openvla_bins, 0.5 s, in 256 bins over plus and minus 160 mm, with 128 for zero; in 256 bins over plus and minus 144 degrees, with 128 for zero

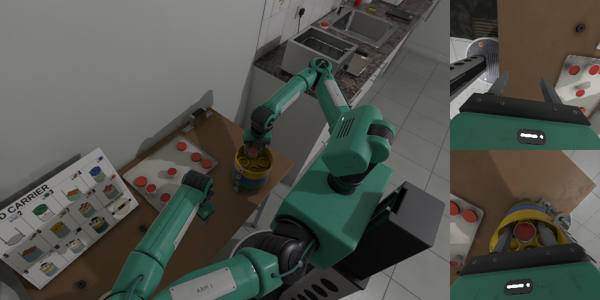R 126 5 1158, -9 63 78, 100 3 9, 58. L -97 228 906, -8 62 78, -72 -57 38, 71. Base. Camera 1034, 8 -62 -78

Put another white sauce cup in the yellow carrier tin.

116 102 92 128 128 128 133 128 128 128 128 128 128 164 128 128 128
